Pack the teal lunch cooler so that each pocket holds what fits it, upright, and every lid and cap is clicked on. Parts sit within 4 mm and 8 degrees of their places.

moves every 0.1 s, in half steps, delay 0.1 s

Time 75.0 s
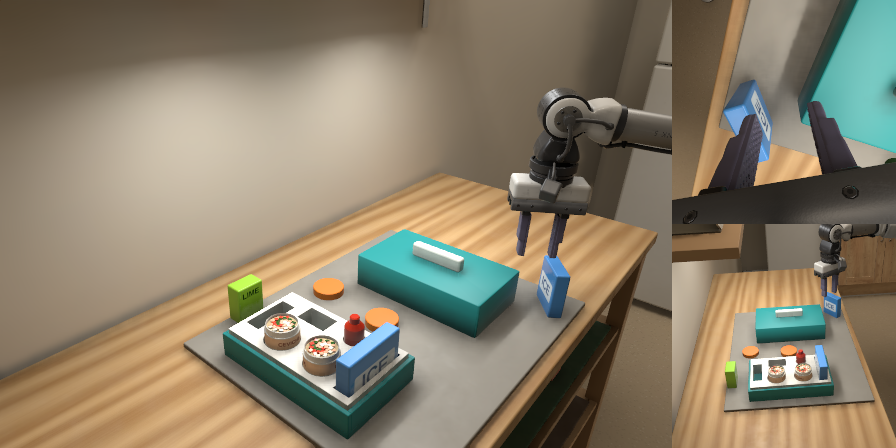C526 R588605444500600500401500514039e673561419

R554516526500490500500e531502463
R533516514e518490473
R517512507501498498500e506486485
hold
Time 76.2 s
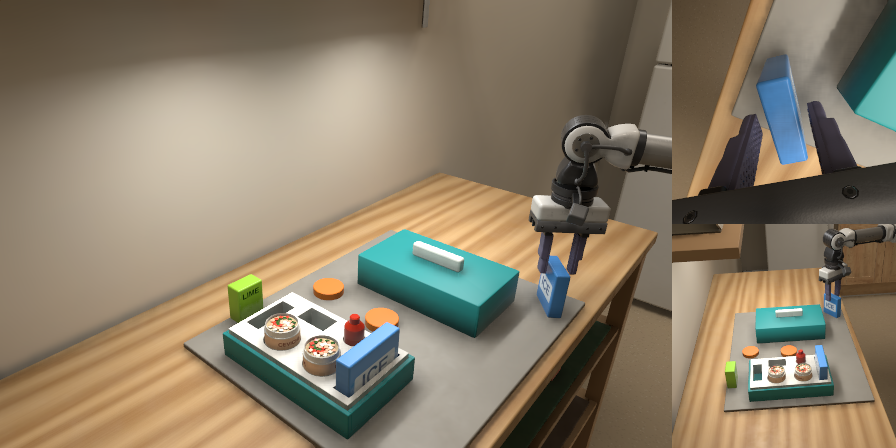C526 R599617450500600500400500508039e681566411

hold
hold
R500500500500500500480
hold
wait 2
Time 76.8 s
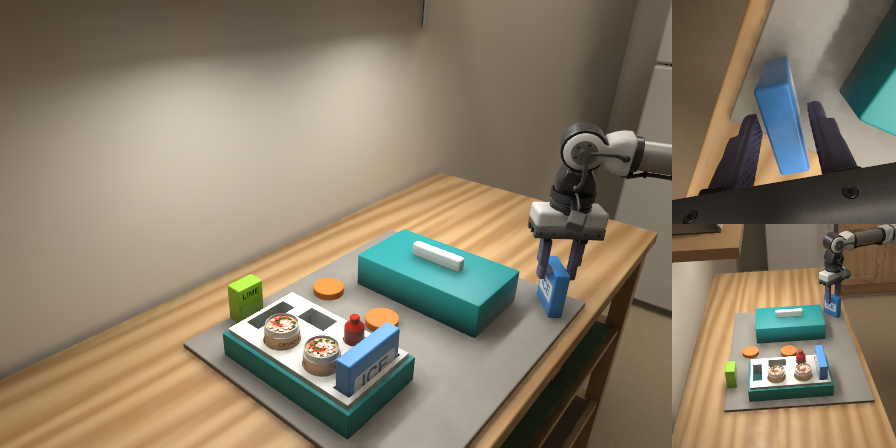C526 R599619450500600500400500508039e681567411

hold
hold
hold
hold
R498484499
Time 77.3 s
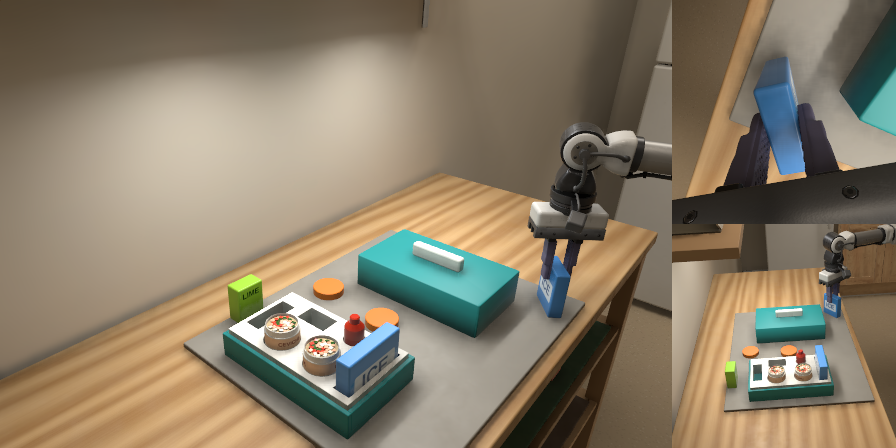C526 R599619450500600500400500508023e681567411

R496464500
R484438497500502500500
R468418493500506500500
R446418490500510500500
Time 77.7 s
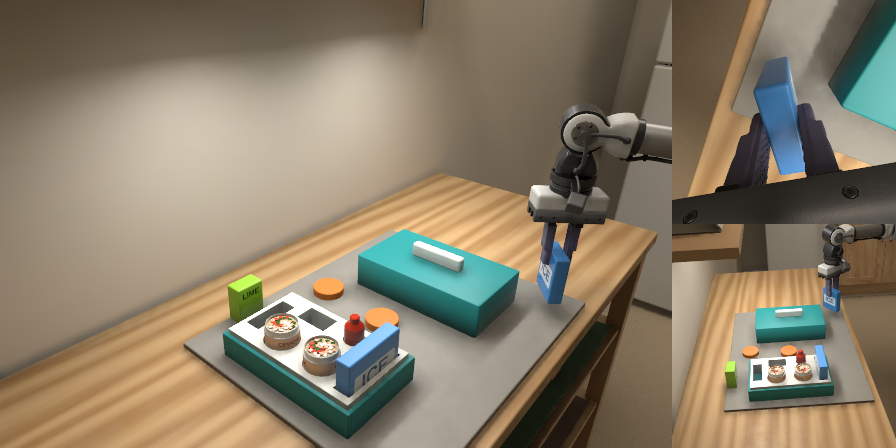C526 R596609449500600500400500509023e680563412

R428430486500512500500
R413448484500512500500
R406462481500514500500e425446542
R400474479500516500500e420456544
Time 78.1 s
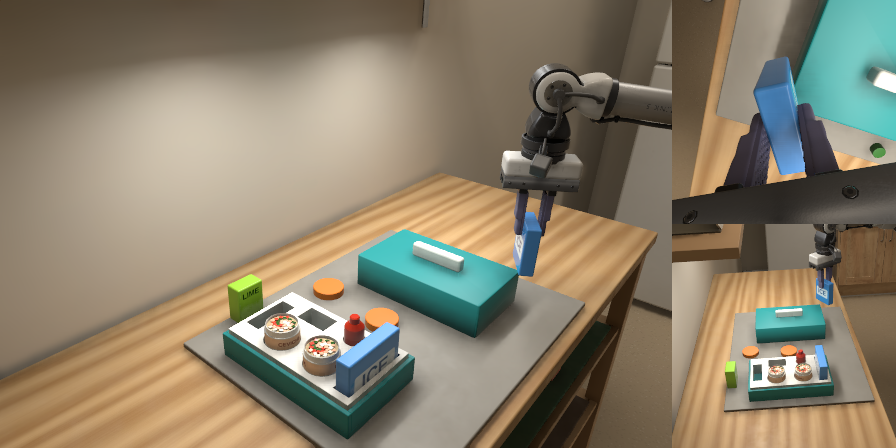C526 R580596446500600500402501518023e668552420

R398482480500516500500e415488557
R395492481500516500500e410498557
R395498481500516500500e405504553
R396498479502516501500e403508548
